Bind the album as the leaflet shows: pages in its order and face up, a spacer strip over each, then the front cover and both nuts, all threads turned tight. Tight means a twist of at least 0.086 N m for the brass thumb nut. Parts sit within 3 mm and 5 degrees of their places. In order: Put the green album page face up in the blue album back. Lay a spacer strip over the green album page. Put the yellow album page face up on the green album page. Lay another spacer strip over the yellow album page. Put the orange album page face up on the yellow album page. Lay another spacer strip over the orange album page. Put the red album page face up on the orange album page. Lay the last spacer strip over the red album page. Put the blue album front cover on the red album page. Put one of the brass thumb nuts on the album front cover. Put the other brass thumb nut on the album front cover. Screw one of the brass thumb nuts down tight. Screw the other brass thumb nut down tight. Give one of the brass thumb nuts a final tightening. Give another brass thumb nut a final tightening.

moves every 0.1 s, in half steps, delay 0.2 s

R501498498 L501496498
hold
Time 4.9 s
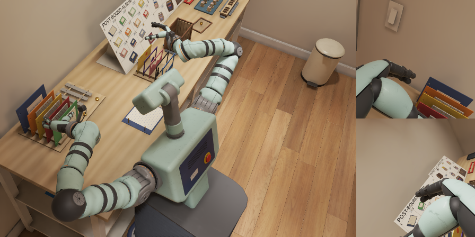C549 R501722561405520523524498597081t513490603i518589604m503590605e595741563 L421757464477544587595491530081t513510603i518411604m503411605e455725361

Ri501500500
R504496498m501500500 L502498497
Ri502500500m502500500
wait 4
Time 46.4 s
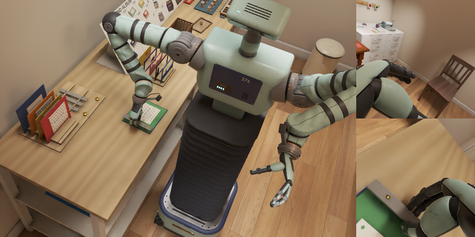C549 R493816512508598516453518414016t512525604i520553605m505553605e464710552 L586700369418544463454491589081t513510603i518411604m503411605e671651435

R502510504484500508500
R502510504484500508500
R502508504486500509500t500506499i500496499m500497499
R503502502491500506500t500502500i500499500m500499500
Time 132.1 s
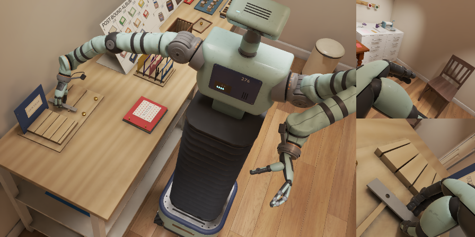C549 R403817533498600496464495407016t513525604i520554605m505554605e466728550 L586700369418544463454491589081t513510603i518411604m503411605e671651435

R504476501
hold
hold
hold
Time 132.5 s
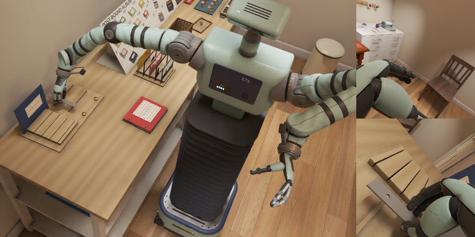C549 R403810533498600496464495407016t513525604i520553605m505553605e465721552 L586700369418544463454491589081t513510603i518411604m503411605e671651435

hold
R515468514
R533442520503498500500e499412517
R558438499514490498500e502384504
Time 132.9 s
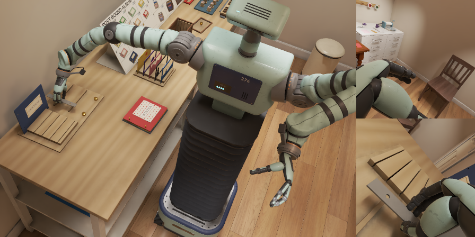C549 R404810534498600495464495407016t513525604i520553605m505553605e465718553 L586700369418544463454491589081t513510603i518411604m503411605e671651435

R583444473522484497500e504378488
R598456454528482493500
R605470442529482492500
R607482443526488489500
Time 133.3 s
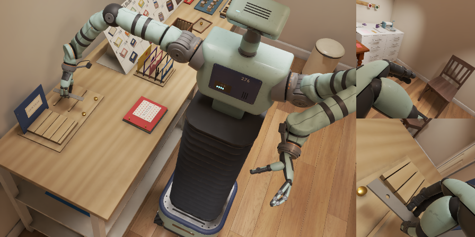C549 R417798532499600508471507404016t512525604i520553605m505553605e466692552 L586700369418544462454491589081t513510603i518411604m503411605e671651435

R611492451521496486500
R613502461512506484500
R614510466507512485500
R613516471504514488500
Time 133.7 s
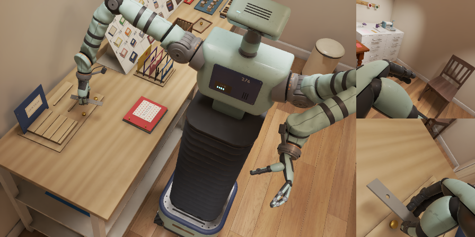C549 R438795521505597525479525406016t512525604i520553605m505553605e469683549 L586700368418544463454491589081t513510603i518411604m503411605e671651435

R609522473500516493500
R602528475498516499500
R597532476496516505500
R594536476494514508500
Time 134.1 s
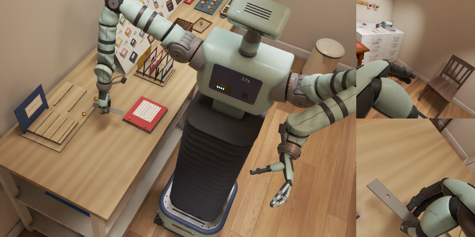C549 R462800514515595527471530409016t512525604i520553605m505553605e468683549 L586700369418544463454491589081t513510603i518411604m503411605e671651435

R587536478491514511500
R573528483493512510500
R555520487496508509500
R530510493498504506500
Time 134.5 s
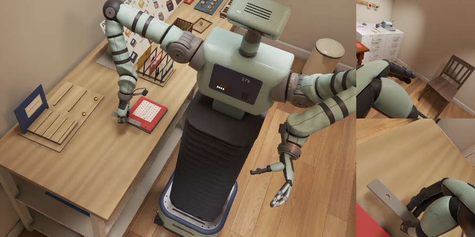C549 R482808508512597521459524412016t512525604i520553605m505553605e465697552 L586700369418544463454491589081t513510603i518411604m503411605e671651435

hold
R502498501
hold
hold
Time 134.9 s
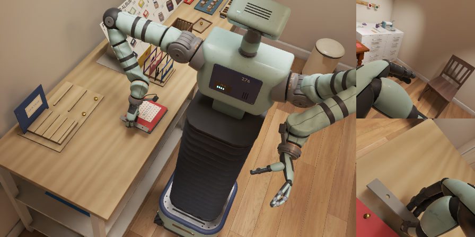C549 R490811506509598519454521414016t512525604i520553605m505553605e465706553 L586700369418544463454491589081t513510603i518411604m503411605e671651435

hold
R510498513502500504500
R518500526503500510500
R519504527503500510500
R516506522502502507500
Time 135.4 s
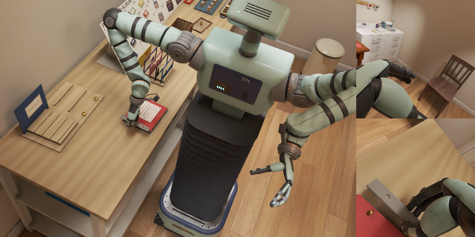C549 R491812508507598519454520414016t512525604i520553605m505553605e465706554 L586700369418544463454491589081t513510603i518411604m503411605e671651435

R510508513
R505508504
R502504504500498500500
R502500504500496500500
